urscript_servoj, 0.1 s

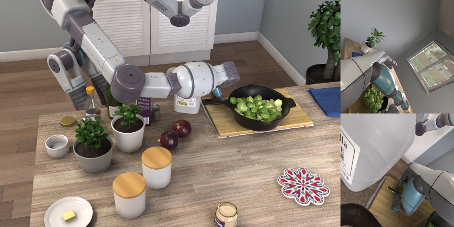R joints 86 18 -81 79 100 -70 -84, 642 130 23, 9 9 -99, -70 72 0, 13, tips 24 34 133, 26 81 135, 8 54 92. L joints 37 45 17 129 69 -59 85, 651 306 509, 40 -90 -16, -91 -41 6, 119, tips 21 13 152, 30 -130 154, 6 -130 154. Torso joints 473. Camera 1230 -1249 1067, -42 68 -61, 84 54 2
servoj([1.4934, 0.3113, -1.4145, 1.3851, 1.7383, -1.2280, -1.4644]) # right
rq_move(227) # right
set_thumb([0.024, 0.034, 0.133]) # right
set_index([0.026, 0.081, 0.135]) # right
set_middle([0.008, 0.054, 0.092]) # right
servoj([0.6514, 0.7825, 0.3038, 2.2455, 1.2019, -1.0362, 1.4849]) # left
rq_move(0) # left
set_thumb([0.021, 0.013, 0.152]) # left
set_index([0.030, -0.130, 0.154]) # left
set_middle([0.006, -0.130, 0.154]) # left
set_torso([0.473])

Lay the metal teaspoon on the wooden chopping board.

servoj([1.5000, 0.3146, -1.4097, 1.3963, 1.7401, -1.2342, -1.4539]) # right
rq_move(230) # right
set_thumb([0.024, 0.036, 0.133]) # right
set_middle([0.008, 0.055, 0.092]) # right
